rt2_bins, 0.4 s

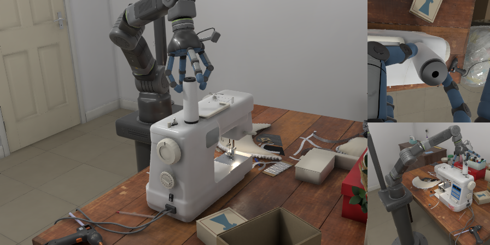R 489 -396 391, 27 -24 -93, -64 -77 1, 47, tips 0 -31 146, 104 0 137, 1 31 147, -104 0 137. Camera 1131 -1306 718, -55 75 -36, 81 58 -5

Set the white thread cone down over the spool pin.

0 107 145 161 128 128 128 115 128 117 128 130 128 127 128 140 128 126 128 127
